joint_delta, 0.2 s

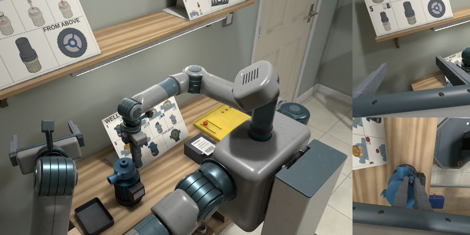R joints 92 -3 -86 94 -88 93 -166, 489 155 1009, 0 0 -100, -99 12 0, 15. L joints 14 76 61 129 -82 89 20, 411 480 1396, 92 -26 -28, -28 -96 -3, 128. Torso joints 718. Base. Camera -305 662 1939, 58 -54 -61, -68 -73 -1

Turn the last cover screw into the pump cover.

R500499500498501500499485 B500500500
